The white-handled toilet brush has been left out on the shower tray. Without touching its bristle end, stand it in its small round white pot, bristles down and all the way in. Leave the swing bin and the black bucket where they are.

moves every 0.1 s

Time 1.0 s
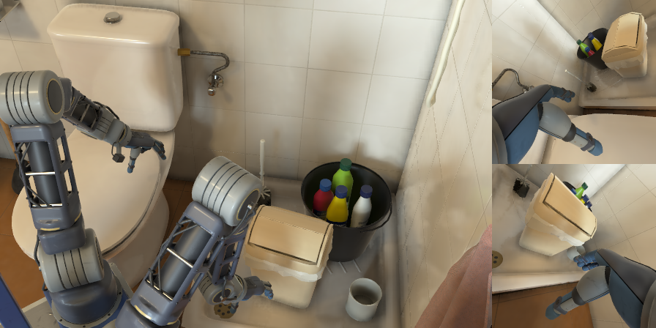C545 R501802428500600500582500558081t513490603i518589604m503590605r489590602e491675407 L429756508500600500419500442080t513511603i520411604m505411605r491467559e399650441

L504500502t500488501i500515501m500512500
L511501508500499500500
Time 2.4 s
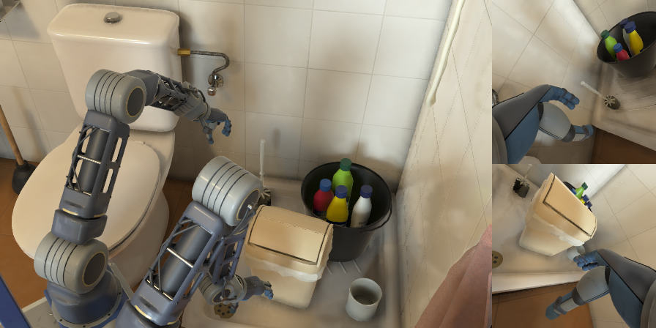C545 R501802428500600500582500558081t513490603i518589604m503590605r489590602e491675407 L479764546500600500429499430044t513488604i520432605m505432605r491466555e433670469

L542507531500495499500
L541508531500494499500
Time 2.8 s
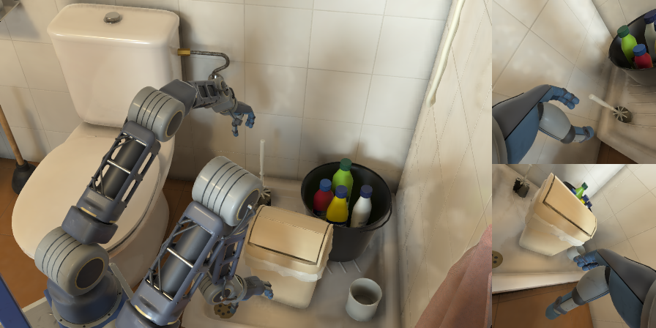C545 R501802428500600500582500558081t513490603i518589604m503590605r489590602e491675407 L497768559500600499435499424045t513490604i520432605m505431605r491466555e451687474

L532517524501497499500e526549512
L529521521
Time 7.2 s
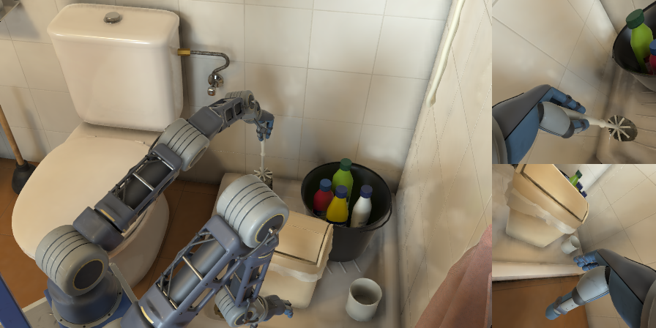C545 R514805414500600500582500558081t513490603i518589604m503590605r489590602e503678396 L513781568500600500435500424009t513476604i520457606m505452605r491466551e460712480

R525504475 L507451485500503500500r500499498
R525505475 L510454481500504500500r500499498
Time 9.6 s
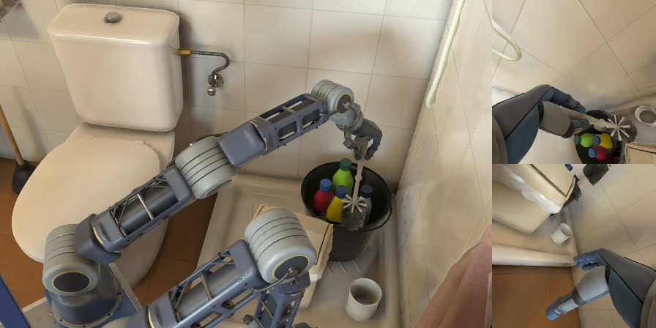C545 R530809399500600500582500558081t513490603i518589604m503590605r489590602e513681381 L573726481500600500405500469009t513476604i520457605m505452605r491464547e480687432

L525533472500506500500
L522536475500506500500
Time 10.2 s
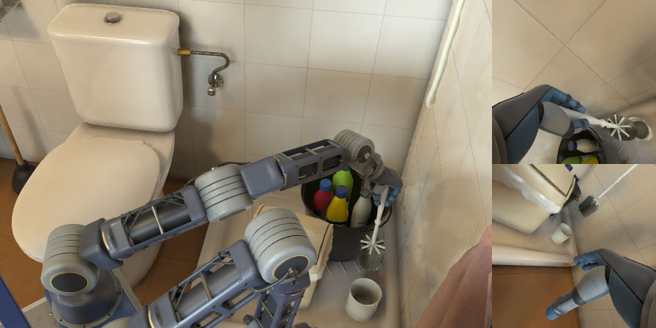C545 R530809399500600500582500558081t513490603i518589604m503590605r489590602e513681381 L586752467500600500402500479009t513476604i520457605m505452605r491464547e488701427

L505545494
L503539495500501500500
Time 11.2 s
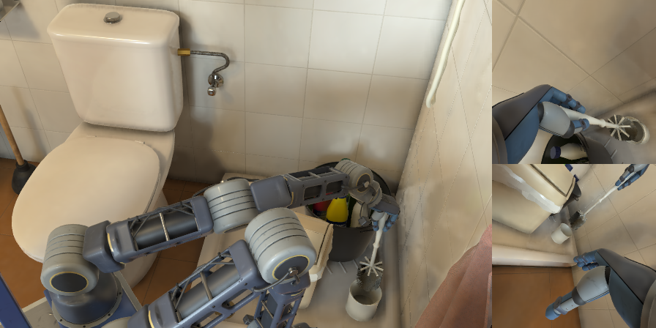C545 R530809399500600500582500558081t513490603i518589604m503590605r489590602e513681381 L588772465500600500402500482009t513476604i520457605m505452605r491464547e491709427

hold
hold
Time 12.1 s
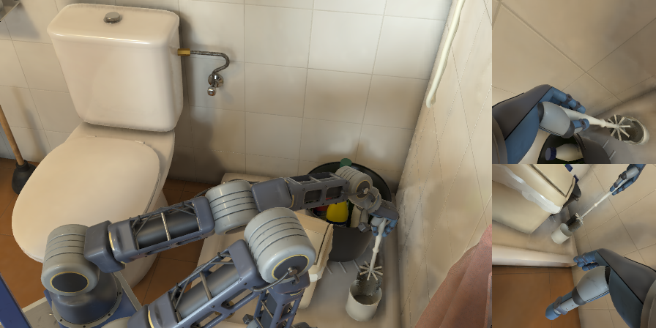C545 R530808399500600500582500558081t513490603i518589604m503590605r489590602e513681381 L589778465500600500402500482009t513476604i520457605m505452605r491464547e492712428

L500518500
L500519500
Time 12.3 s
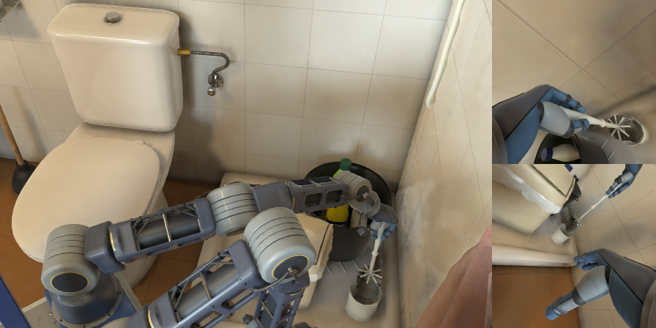C545 R530808399500600500582500558081t513490603i518589604m503590605r489590602e513681381 L589782465500600500402500482009t513476604i520457605m505452605r491464547e492715429

L500521500
L500522499
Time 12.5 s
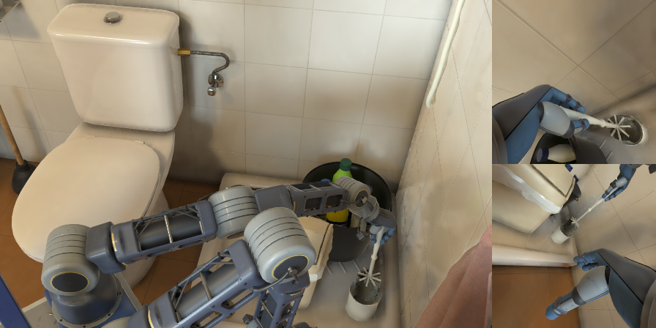C545 R530808399500600500582500558081t513490603i518589604m503590605r489590602e513681381 L589786465500600500402500482009t513476604i520457605m505452605r491464547e493718429

L499525500
L500527500
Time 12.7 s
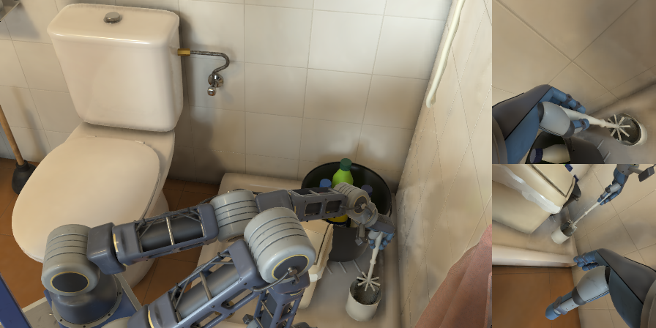C545 R530808399500600500582500558081t513490603i518589604m503590605r489590602e513681381 L589793465500600500402500482009t513476604i520457605m505452605r491464547e493721429

L500528500
L499526500
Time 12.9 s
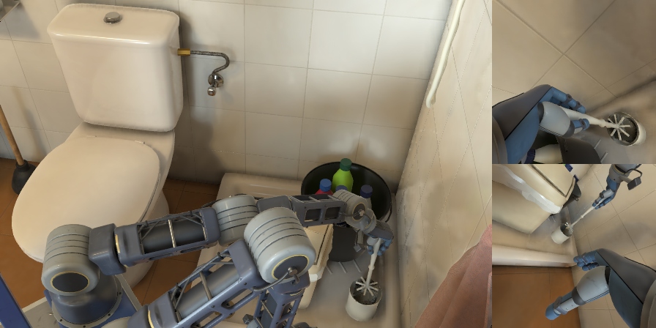C545 R530808399500600500582500558081t513490603i518589604m503590605r489590602e513681381 L589799465500600500402500482009t513476604i520457605m505452605r491464547e494726430

L499521500
L500516500
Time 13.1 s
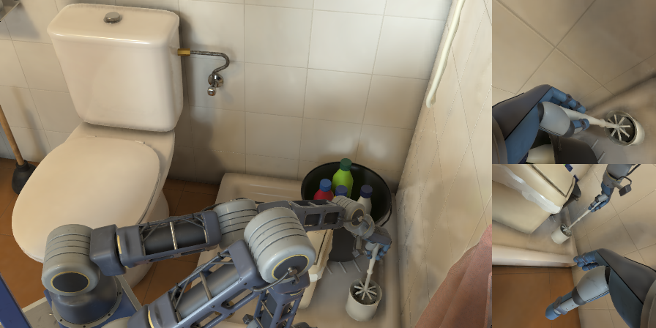C545 R530808399500600500582500558081t513490603i518589604m503590605r489590602e513681381 L589804465500600500402500482009t513476604i520457605m505452605r491464547e494729431

L500509500
L499504500
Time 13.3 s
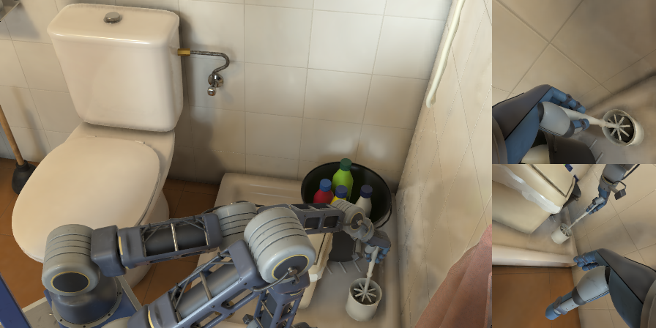C545 R530808399500600500582500558081t513490603i518589604m503590605r489590602e513681381 L589807465500600500402500482009t513476604i520457605m505452605r491464547e494732431

hold
L499501500
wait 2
Lt500494499i499503499m500502499
Lt499500500i500501500m500501500
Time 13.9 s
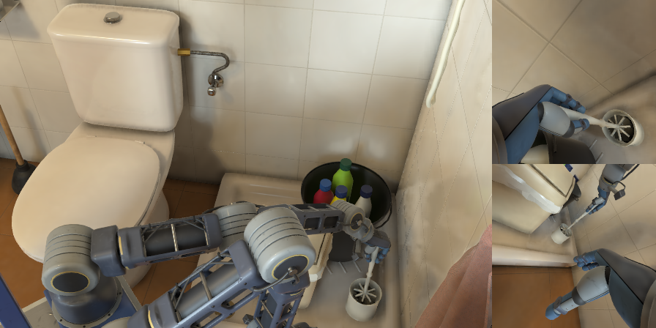C545 R530808399500600500582500558081t513490603i518589604m503590605r489590602e513681381 L589807465500600500402500482009t513476604i520457605m505452605r491464547e494732431

Lt500502500i500498500m500498500
Lt500504500i500495500m500496500
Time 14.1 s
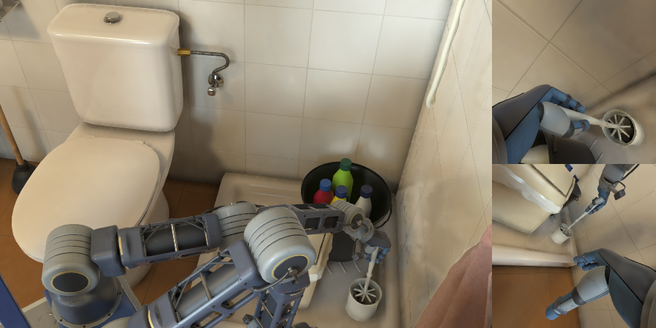C545 R530808399500600500582500558081t513490603i518589604m503590605r489590602e513681381 L589807465500600500402500482012t513478605i520456605m505451605r491464547e494732431

Lt500509500i500485500m500488500r500501502
Li501484500m500488500r500501504
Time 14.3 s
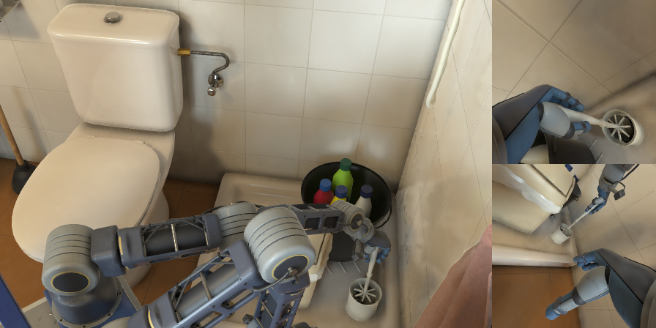C545 R530808399500600500582500558081t513490603i518589604m503590605r489590602e513681381 L589807465500600500402500482023t513482605i520448606m505445605r491465548e494732431

Lt500503500i500487500m500492501r500502505
Lt500498500i499495500r500501505
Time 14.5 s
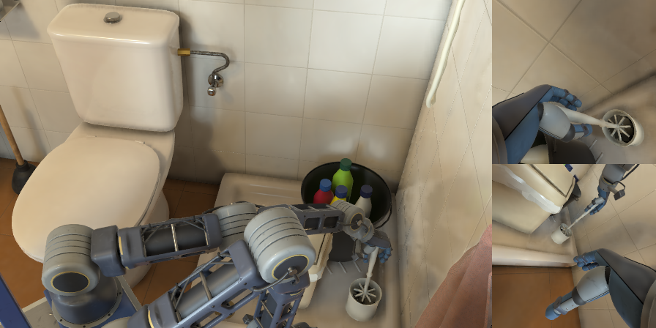C545 R530808399500600500582500558081t513490603i518589604m503590605r489590602e513681381 L589807465500600500402500482032t513485605i521440605m505440605r491466551e494732431

Lr500501504
Lr500500503
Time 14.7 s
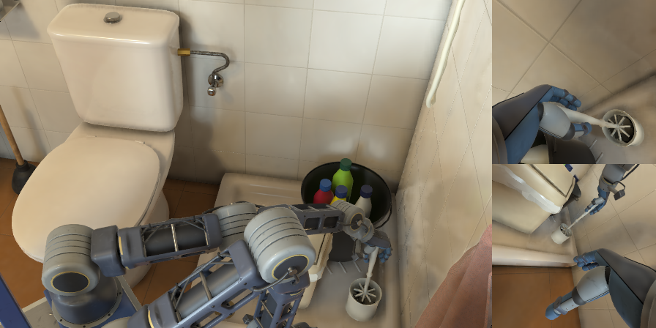C545 R530808399500600500582500558081t513490603i518589604m503590605r489590602e513681381 L589807465500600500402500482030t513483605i520440605m505440606r491466554e494732431

L499496500t500510500i500489500m500489500
L499489500t500523500i500477500m500477500
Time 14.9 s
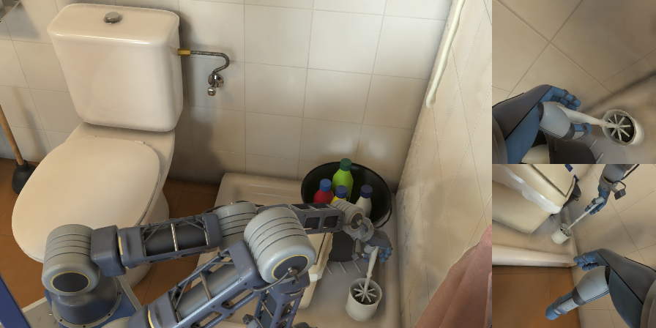C545 R530808399500600500582500558081t513490603i518589604m503590605r489590602e513681381 L589807465500600500402500482039t513486605i520435606m505435606r491466555e494732431

L500478499t500525499i500473499m500473500
L500468499t500520498m500480499
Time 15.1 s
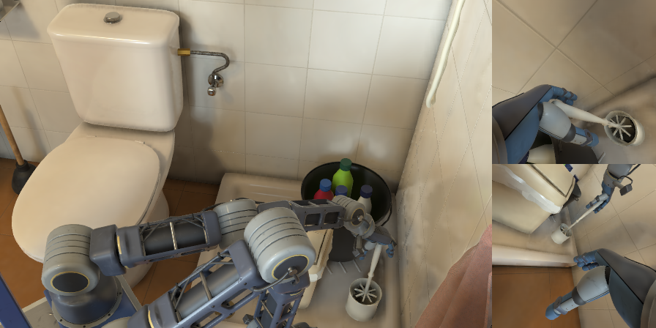C545 R530808399500600500582500558081t513490603i518589604m503590605r489590602e513681381 L589803465500600500402500482067t513500605i520420606m505421606r491466555e494728430

L499461500i500491498
L499458500e496472498
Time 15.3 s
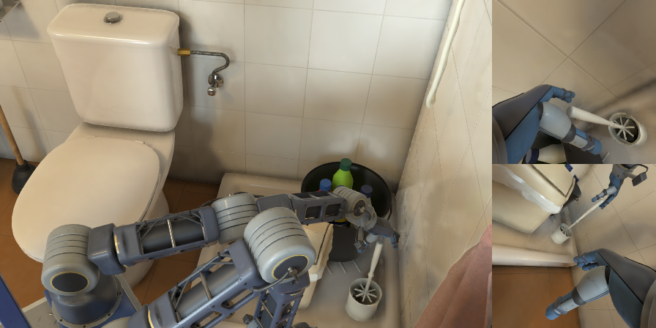C545 R530808399500600500582501558081t513490603i518589604m503590605r489590602e513681381 L589793465500600500402500482080t513510603i520412605m505411605r491466555e494722429

L498456499e495471498
L494456499
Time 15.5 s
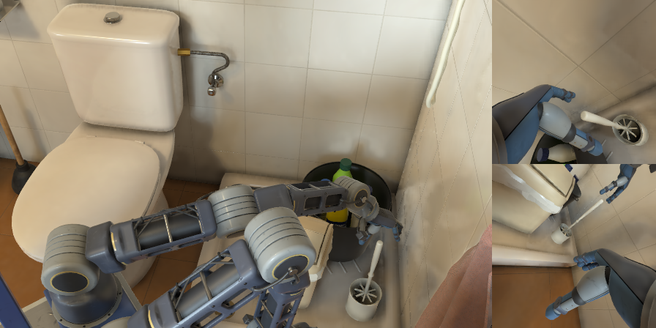C545 R530808399500600500582500558081t513490603i518589604m503590605r489590602e513681381 L588783465500600500402500482080t513510603i520413605m505411605r491466555e492716429

L489459498
L485462497
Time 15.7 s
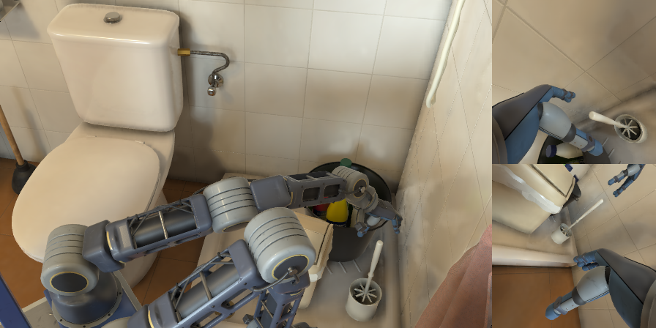C545 R530808399500600500582500558081t513490603i518589604m503590605r489590602e513681381 L586774464500600500402500482080t513510603i520413605m505411605r491466555e491708427

L485469497
L489477498
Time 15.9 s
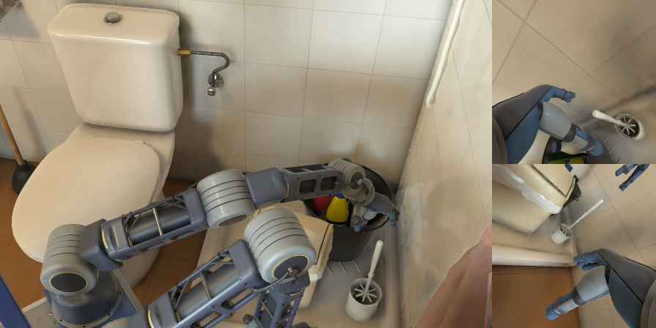C545 R530808399500600500582501558081t513490603i518589604m503590605r489590602e513681381 L583770464500600500402500482080t513510603i520413605m505411605r491466555e488700425

L493486499
L496493499
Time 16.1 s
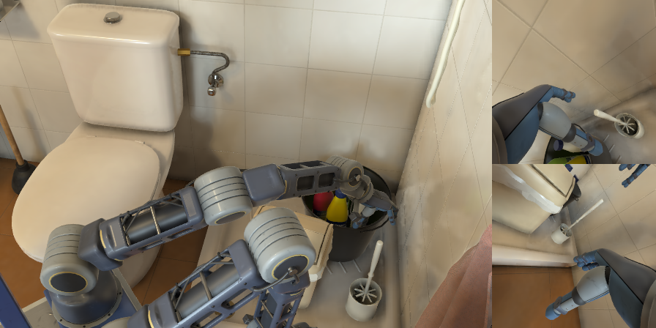C545 R530808399500600500582500558081t513490603i518589604m503590605r489590602e513681381 L581766463500600500402500482080t513510603i520413605m505411605r491466555e487697424

hold
L500499500
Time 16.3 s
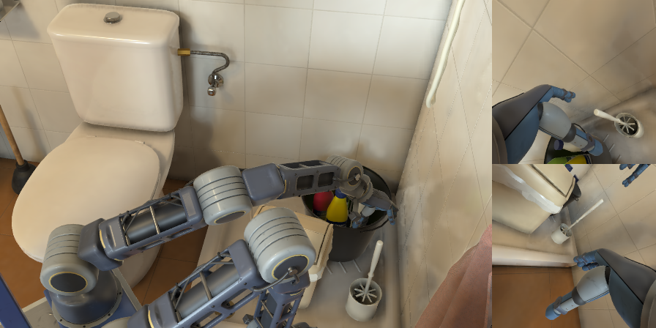C545 R530808399500600500582500558081t513490603i518589604m503590605r489590602e513681381 L581766463500600500402500482080t513510603i520413605m505411605r491466555e487697424

hold
hold
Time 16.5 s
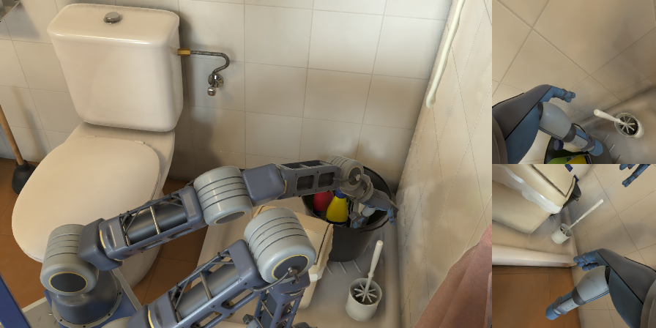C545 R530808399500600500582500558081t513490603i518589604m503590605r489590602e513681381 L581766463500600500402500482080t513510603i520413605m505411605r491466555e487697424

hold
hold
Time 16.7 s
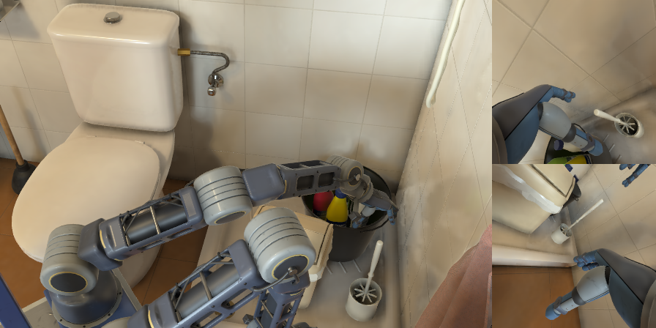C545 R530808399500600500582500558081t513490603i518589604m503590605r489590602e513681381 L581766463500600500402500482080t513510603i520413605m505411605r491466555e487697424

hold
hold
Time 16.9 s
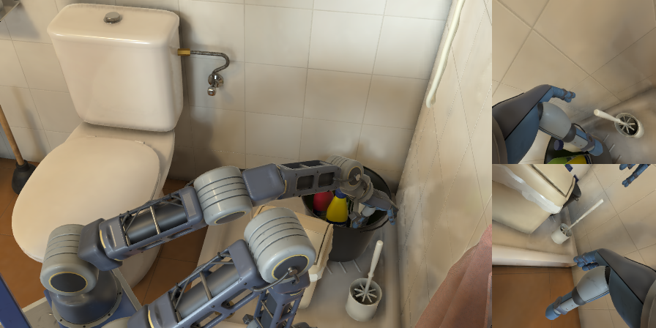C545 R530808399500600500582500558081t513490603i518589604m503590605r489590602e513681381 L581766463500600500402500482080t513510603i520413605m505411605r491466555e487697424

hold
hold
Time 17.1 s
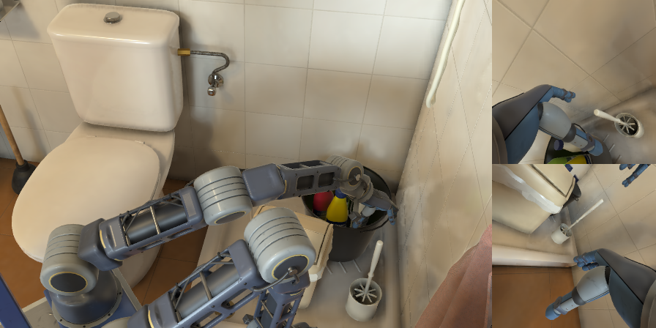C545 R530808399500600500582500558081t513490603i518589604m503590605r489590602e513681381 L581766463500600500402500482080t513510603i520413605m505411605r491466555e487697424

done
